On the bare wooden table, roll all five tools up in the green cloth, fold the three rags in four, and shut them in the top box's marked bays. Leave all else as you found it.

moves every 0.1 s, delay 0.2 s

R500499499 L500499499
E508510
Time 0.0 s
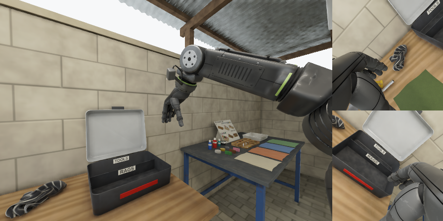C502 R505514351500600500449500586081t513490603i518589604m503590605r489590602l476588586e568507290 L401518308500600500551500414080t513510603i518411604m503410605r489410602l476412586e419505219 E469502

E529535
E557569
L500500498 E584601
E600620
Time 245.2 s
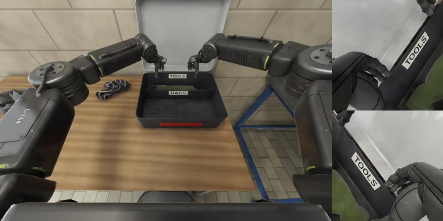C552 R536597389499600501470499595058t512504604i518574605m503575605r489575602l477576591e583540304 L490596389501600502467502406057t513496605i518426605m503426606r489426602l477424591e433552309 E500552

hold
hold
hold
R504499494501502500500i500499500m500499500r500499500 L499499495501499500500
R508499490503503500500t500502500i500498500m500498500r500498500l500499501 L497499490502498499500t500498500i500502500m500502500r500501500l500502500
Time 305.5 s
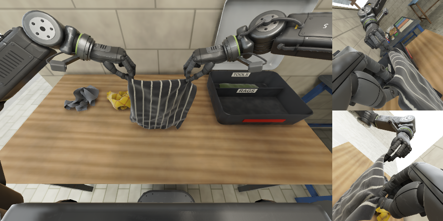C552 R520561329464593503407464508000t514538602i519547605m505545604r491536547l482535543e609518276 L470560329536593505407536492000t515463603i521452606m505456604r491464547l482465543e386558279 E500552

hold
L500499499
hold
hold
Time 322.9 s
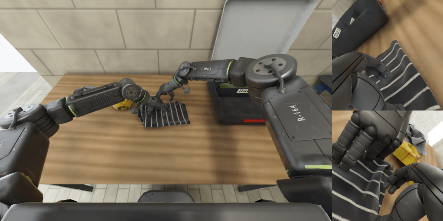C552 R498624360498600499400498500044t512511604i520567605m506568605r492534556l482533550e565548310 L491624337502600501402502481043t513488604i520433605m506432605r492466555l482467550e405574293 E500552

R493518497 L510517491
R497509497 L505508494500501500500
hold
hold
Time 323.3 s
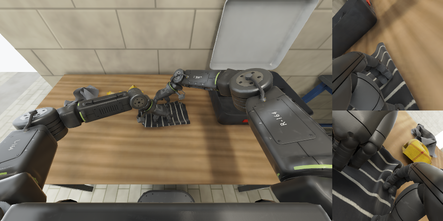C552 R494633360498600499400498494044t512511604i520567605m506568605r492534556l482533550e559558310 L496633333502600500401502485043t513488604i520433605m506432605r492466555l482467550e409579293 E500552

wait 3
L500500499
R500500499 L500501499
R500502499 L501502499
R500503499 L501503499
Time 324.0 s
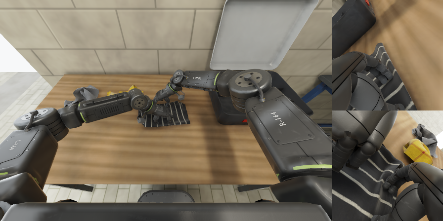C552 R494633360498600499400498494044t512511604i520567605m506568605r492534556l482533550e558559310 L496633333502600500401502485043t513488604i520433605m506432605r492466555l482467550e409579293 E500552

R500503499 L501503499
R501503498 L500503499
R501503498 L500503499
R501503498 L500504499
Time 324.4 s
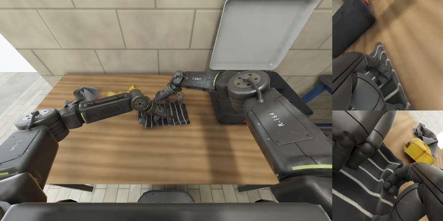C552 R493634360498600499400498494044t512511604i520567605m506568605r492534556l482533550e558559310 L496634333502600500401502485043t513488604i520433605m506432605r492466555l482467550e410580293 E500552

R501503499 Lm499500500
Rt501500500m499500500 Lt499501501
Rt502500501
hold
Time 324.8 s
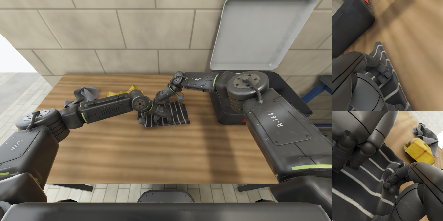C552 R494635360498600499400498494044t511511604i520568605m506568605r492534556l482533550e557560310 L496634333502600501401502485043t513489604i520433605m505432605r492466555l482467550e410580294 E500552

Rm500500501
hold
Rt502501500i500498500m500498500 Lt500499500i500502500m500502500
Rt501505500i500497500 Lt500495499i500503500
Rt502511499i499495500m500495499r500500497l500500498 L500503500t501489499i500505500m500505499r500500498l501499498
R500502499t502516498i499493500m500493499 L500502499t501484498i500507500m500507499
Rt502517497i499493499m500492499 Lt501484497i499507499m500507498r500500498
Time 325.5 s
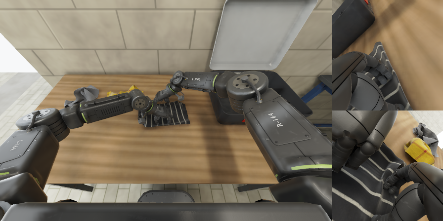C552 R494635360499600500400499494042t512512604i520566605m505567605r492534556l482533550e557560311 L496634334501600501401501485042t513488604i520434605m505434605r492466555l482467550e410580294 E500552

Rt501514497i500493499m500493499r500500498l501500498 Lt501487498i499507499m500507499r500500498l500500498
Rt500505499r500500498 L500502499t500495500r500500498
Rt500499501m500498500r500500498l501500498 Lt500501501i500502500m500502501r500500498l500500498
Rt500496502r500500498l500500498 L500502499t499503501i501501501r500500498l500500498
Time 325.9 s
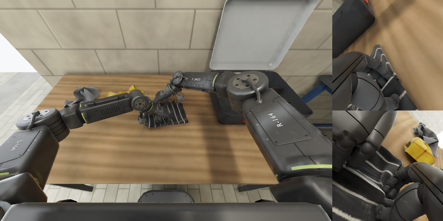C552 R493635360498600499400498494018t514528602i519559604m505559604r492534553l482533547e557560310 L496635333502600500401502485018t514472602i519441604m505441603r492466553l482466547e410580293 E500552

R501502499t500496502i500500501m500500501 Lt499504501r500500498l500499498
Rt500496501r500501499l500501500 Lr500499499l500499500
Rr500501501l500500501 Lt500503501r500499500l500500501
L500503499t500503501m500500501r500500501
Rt499496501r500500502l500500501 Lt500504501i500499500m500499501r500500502l500500501
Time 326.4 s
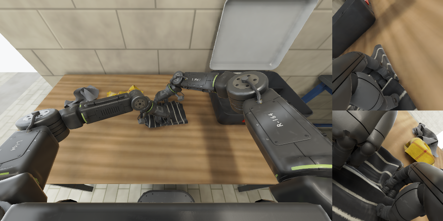C552 R493635360498600499400498494017t513527603i519556605m505557604r492534550l482534545e557560310 L496635333502600501401502485017t513473603i520444605m505443604r492465550l482466545e410580294 E500552

Rt499494501i501502500m500502501r500499502l500500501 Lt500506501i500498500m500498500r500500503l500500501
Rt499493501i501503500m500503501r500499504l500500501 Lt500507501i500497500m500497500r500500503l500500501
R502502499t499493501i501504500l500500501 Lt500508502i500496501m500497501l500500501
Rt500492502i500504501m500504501r500500502l500500501 Lt499508502m500497501r500500502l500500501
Rt500496502i500500501m500501501r500500501l500499503 Lt500505502i500499501m500500501r500501502l501501503
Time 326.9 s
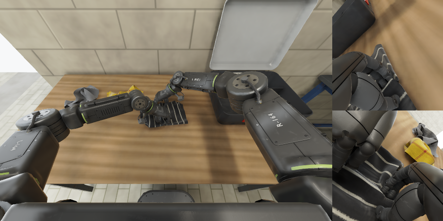C552 R493635360498600499400498494020t513524603i520557605m505557604r492534554l482534547e557561310 L496635333502600501401502485020t513475603i520443605m505442604r492466553l482466547e410580294 E500552

Rt500502500i500499500m500499500 Lt500505501i501501500l500500502
R501503499t501507498i500496499m500495499r500500498l501500500 L499503499l501501502
Rt501507498i500496499l501501498 Lt500505501m501501500l500500501
R500502499r500500497 L499502499t500502501i500502500m500503500
Rt501509498i499495499m500495499l500500498 Lt500497499m500503499
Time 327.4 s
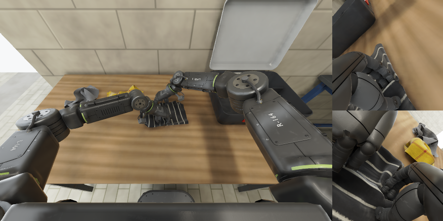C552 R493635360498600499400498494020t513525604i520558605m505557605r492534555l482533549e557560311 L496634334502600501401502485022t513477604i520442605m505442605r492467556l482467549e410580294 E500552

Rt501510498i499494499m500495499r500500498l500500498 L499503499t501490498i499505499m500505498r500500498l500500498
R501502499t500507498r500500498 Lt501487496i499507498m500506497
Rt500502500i500497500r500500498l500500498 Lt501491498i499505499m500504499r500500497l501500498
Rt500499500i500499500m500500501r500500498 Lt500497499l501499498
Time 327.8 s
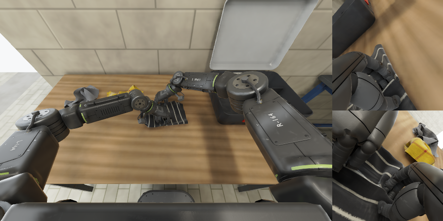C552 R493635360498600499400498494007t514533602i519553604m505552603r492533552l482533546e557560310 L496634333502600501401502485016t513474604i520444605m505445604r492467555l482467550e410580294 E500552

Rt500498501r500501498l500501498 Lt500499500r500500498
Rl500501499 L500502499t500497499i500503499m500502500r500500498l500500498
Rr499501500l500501500 Lt500495499m500503500r500500498l500500498
Rt500505498i500496499m500498499l500500501 L500503499t501488496i499507498m499506498r500500498
Rt501511496i499493499m500495498r500501499 Lt501487495i499507498m499506498r500500498l500500498
R501503499t501513495i499492498m500494498l500500499 Lt501487495i499507498m500506498r500499498
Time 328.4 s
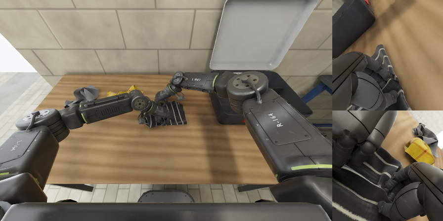C552 R493635360498600499400498494006t514533602i519552604m505550604r492534549l482534544e557561310 L496635333502600501401502485006t514467602i519448604m505449603r492467551l482466546e410580294 E500552

Li499507498l500499498
R501502499t501513495i499493498m499494498r500501499
Ri499493498 Li499508498m500506498r499499499
R501502499i499493498m499494498 Lt501487495
Rt502514495i499493498 Lm499506498
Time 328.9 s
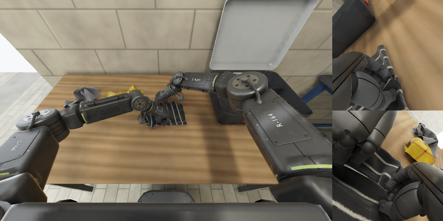C552 R493635360498600499400498494001t513535602i519549604m505548603r492536548l482535543e557561310 L496635333502600501401502485002t514465602i519450604m505451603r492466548l482465543e410580294 E500552

Rt502514494m500494497r500500499l500501499 Li499509497m499507498r500499499
Ri499492498m500493497 Lt501486494
Lr500499499
Rt502515494 Lm500507497
Ri499492497
Rm500493497 L500503499
Rm500492497
Ri499491497
Rt502516493
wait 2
R501498499 L500498499
R501493499 L500493499
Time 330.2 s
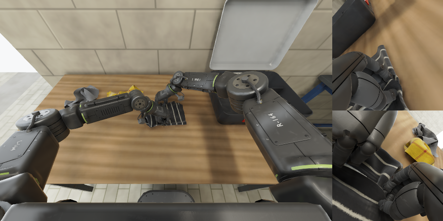C552 R493635360498600499400498494000t513535603i520548605m505547604r492536547l481536542e557560310 L496634333502600501401502485001t514465603i519451605m505452604r491464547l482465543e410580294 E500552

R501485499 L500486499
R500478498m499492496 L500479499
R500473498 L500474498
R500471498 L500472498
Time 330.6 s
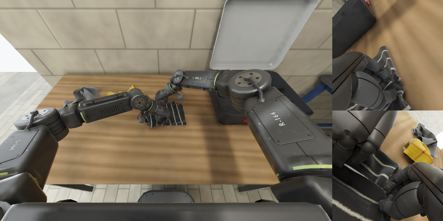C552 R494632360498600499400498494000t513535603i520548605m505547604r492536547l481536542e558559310 L496632333502600500401502485001t514465603i519452604m505452604r491464547l482465543e410580293 E500552

R501471498 L501472499
R501473499 L501473499
R501477498 L501477499
R500482498 L500482498
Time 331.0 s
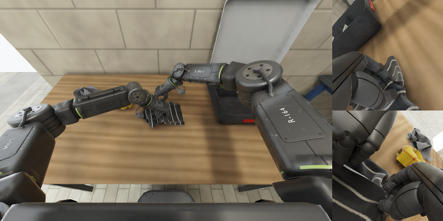C552 R494623360498600500400498494000t513535603i520548605m505547604r492536547l481536542e560553310 L496623333502600501401502485001t514465603i519452604m505452604r491464547l482465543e408576294 E500552

R500488498
L500494499
hold
hold
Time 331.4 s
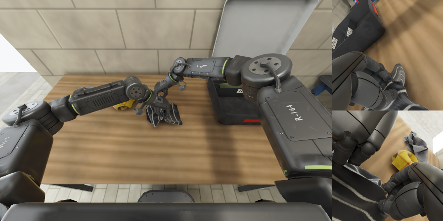C552 R493618359498600499400498494000t513535603i520548605m505547604r492536547l481536542e561548310 L496618333502600501401502485001t514465603i519452604m505452604r491464547l482465543e408573295 E500552

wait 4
L501501499
hold
hold
hold
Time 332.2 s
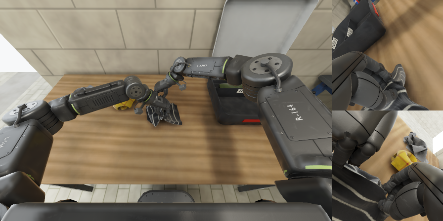C552 R494618359498600499400498494000t513535603i520548605m505547604r492536547l481536542e562548310 L496618333502600500401502485001t514465603i519452604m505452604r491464547l482465543e408573295 E500552

hold
R500493499 L500493499
R500486499 L500485499
R501475499501500500500 L500475499
R501468499 L500467499
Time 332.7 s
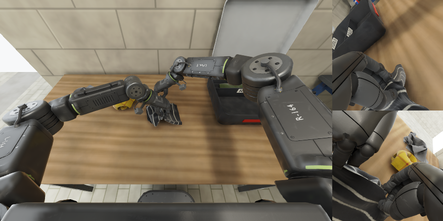C552 R493617359498600499400498494000t513535603i520548605m505547604r492536547l481536542e562548310 L496617333502600500401502485001t514465603i519452604m505452604r491464547l482465543e408573295 E500552

R501462499 L501462499e501482506
R501461499 L501460499e500479506
R501460500 L501460500
R502460500 L501460500500501500500
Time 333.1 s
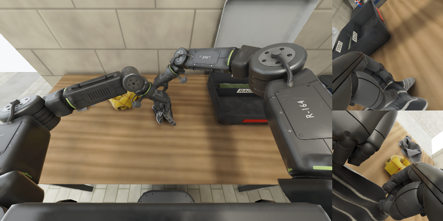C552 R494607360498600500400498494000t513535603i520548605m505547604r492536547l481536542e563542309 L496607333502600501401502485001t514465603i519452604m505452604r491464547l482465543e407569296 E500552

R504460501 L503460501
R507461501500501500500 L506460501
R510461503 L509461502500502500500
R513461503500502500500 L511462503
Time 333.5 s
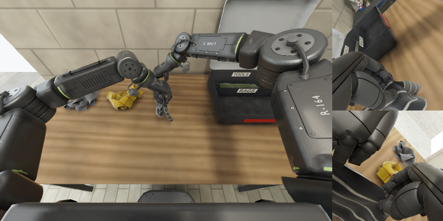C552 R494594360498600500400498494000t513535603i520548605m505547604r492536547l481536542e564535308 L497594333502600501401502486001t514465603i519452604m505452604r491464547l482465543e408563298 E500552

R515462504500503500500 L513462503500503500500
R516463504500503500500 L514464503500503500500
R515469503500503500500 L512468503500503500500i499508497e516480509
R512476503 L510476502e512480507
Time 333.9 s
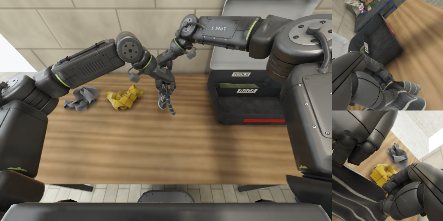C552 R498582362498600500400498497000t513535603i520548605m505547604r492536547l481536542e566529306 L500582335502600500401502488001t514465603i519452604m505452604r491464547l482465543e411557301 E500552

R508485501 L506485501
R503492500
R501497499
hold
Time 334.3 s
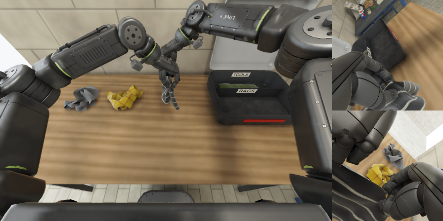C552 R502575363498600500400498499000t513535603i520548605m505547604r492536547l481536542e567526305 L503575336502600500400502491001t514465603i520452604m505452604r491464547l482465543e415551303 E500552

hold
hold
hold
hold
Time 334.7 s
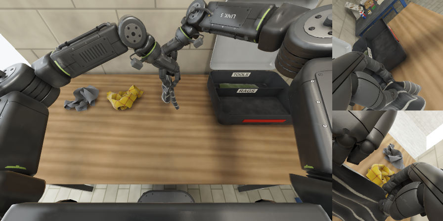C552 R502575363498600500400498499000t513535603i520548605m505547604r492536547l481536542e568526305 L503574336502600500400502491001t514465603i520452604m505452604r491464547l482465543e416551303 E500552

hold
hold
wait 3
B500496500
B500489500
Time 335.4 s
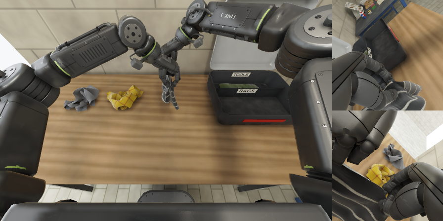C552 R502575363498600500400498499000t513535603i520548605m505547604r492536547l481536542e568526305 L503575336502600500400502491001t514465603i520452604m505452604r491464547l482465543e416551303 E500552

B500479500
B500469500
B500459500
B501452500
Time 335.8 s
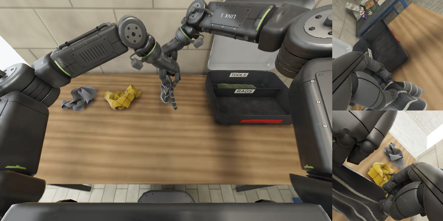C552 R502575363499600500400499499000t513535603i520548605m505547604r492536547l481536542e568526305 L504575336502600500400502491001t514465603i520452604m505452604r491464547l482465543e416551303 E500552

B501445500
B501440500
B500436501
B500433501
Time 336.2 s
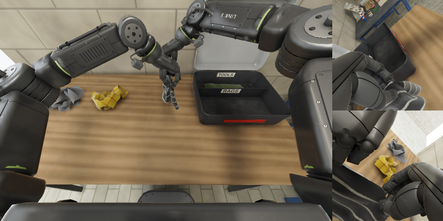C552 R502575363498600500400498499000t513535603i520548605m505547604r492536547l481536542e565526305 L503575336502600500400502491001t514465603i520452604m505452604r491464547l482465543e413551303 E500552

B500431500
B501432500
B501434500
B501436500
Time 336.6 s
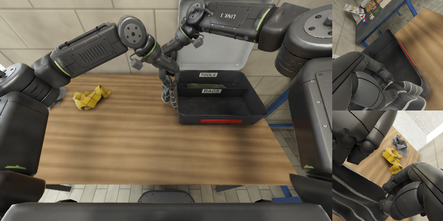C552 R502575363498600500400498499000t513535603i520548605m505547604r492536547l481536542e564526305 L503574336502600500400502491001t514465603i520452604m505452604r491464547l482465543e412551303 E500552

B500440500
B500447500
B500454500
B501462500
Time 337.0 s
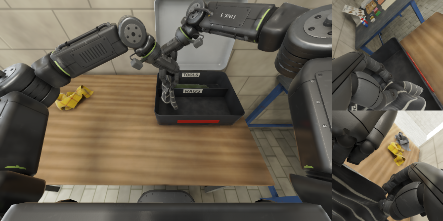C552 R502575363498600500400498499000t513535603i520548605m505547604r492536547l481536542e564526305 L503575336502600500400502491001t514465603i520452604m505452604r491464547l482465543e412551303 E500552

B500470501
B500480500
B500490500
hold
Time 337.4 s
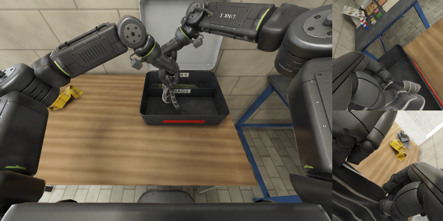C552 R501575363498600500400498499000t513535603i520548605m505547604r492536547l481536542e565526305 L502575336502600500400502491001t514465603i520452604m505452604r491464547l482465543e413551303 E500552

hold
hold
hold
hold
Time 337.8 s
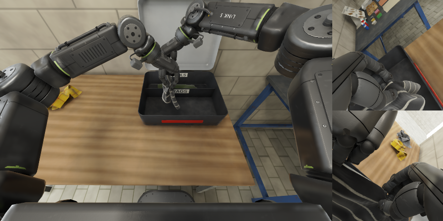C552 R502575363498600500400498499000t513535603i520548605m505547604r492536547l481536542e568526305 L503575336502600500400502491001t514465603i520452604m505452604r491464547l482465543e416551303 E500552

hold
hold
hold
hold
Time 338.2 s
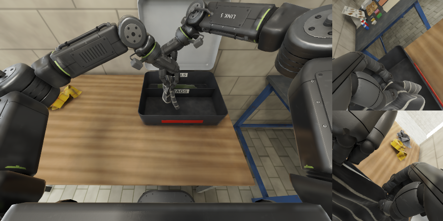C552 R502575363498600500400498499000t513535603i520548605m505547604r492536547l481536542e567526305 L503575336502600500400502491001t514465603i520452604m505452604r491464547l482465543e415551303 E500552

hold
hold
hold
hold
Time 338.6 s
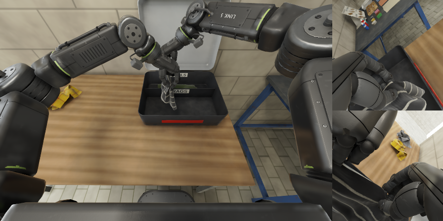C552 R502575363498600500400498499000t513535603i520548605m505547604r492536547l481536542e568526305 L503575336502600500400502491001t514465603i520452604m505452604r491464547l482465543e416551303 E500552

hold
hold
hold
hold
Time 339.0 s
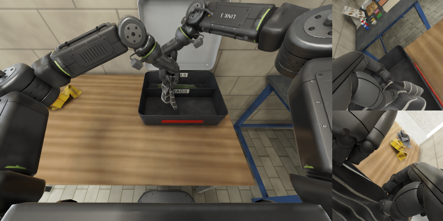C552 R502575363498600500400498499000t513535603i520548605m505547604r492536547l481536542e568526305 L503575336502600500400502491001t514465603i520452604m505452604r491464547l482465543e416551303 E500552

hold
hold
hold
hold
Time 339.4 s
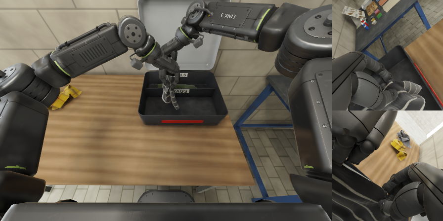C552 R502575363498600500400498499000t513535603i520548605m505547604r492536547l481536542e568526305 L503575336502600500400502491001t514465603i520452604m505452604r491464547l482465543e416551303 E500552

hold
hold
hold
hold
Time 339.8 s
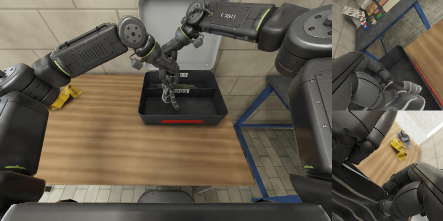C552 R502575363498600500400498499000t513535603i520548605m505547604r492536547l481536542e568526305 L503575336502600500400502491001t514465603i520452604m505452604r491464547l482465543e416551303 E500552

hold
hold
hold
hold
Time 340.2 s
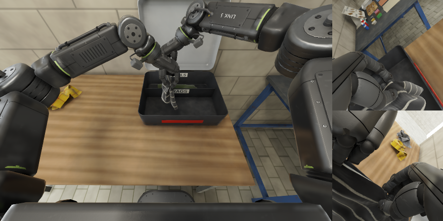C552 R502575363498600500400498499000t513535603i520548605m505547604r492536547l481536542e568526305 L503575336502600500400502491001t514465603i520452604m505452604r491464547l482465543e416551303 E500552

R507499499 L507499499
R516499500 L515500500
R528500500500501500500 L527500501500501500500
R538501501500501499500 L537501501
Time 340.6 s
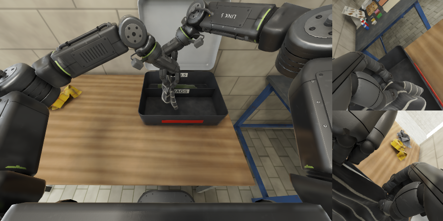C552 R503575363498600500400498499000t513535603i520548605m505547604r492536547l481536542e568526305 L504574336502600500400502491001t514465603i520452604m505452604r491464547l482465543e416551303 E500552

R543502501 L542502501
R545502502500501499500 L544503501501501500500
R544503501500501499500 L543503501
R543504501 L543503501
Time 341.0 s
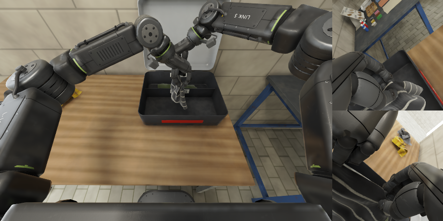C552 R514575364499600500400499500000t513535603i520548605m505547604r492536547l481536542e574526303 L515575337502600500400502492001t514465603i520452604m505452604r491464547l482465543e424550306 E500552

R543504500500501499500 L542504500500501500500e540497506
R542505500 L541505500e538496504
R541505499 L540506500
R540506499 L540507499
